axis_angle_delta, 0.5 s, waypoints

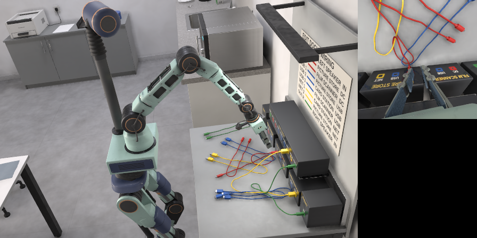R 639 72 84, 38 8 -92, -20 98 0, 26. Base. Camera 313 -1231 1160, -6 83 -55, 99 -2 -13

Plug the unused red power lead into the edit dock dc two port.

position: -4.7 8.1 0.2; rotation: 0.01 0.01 1.00 36.2; gripper: 2.6
base: 0.0 0.0 0.0
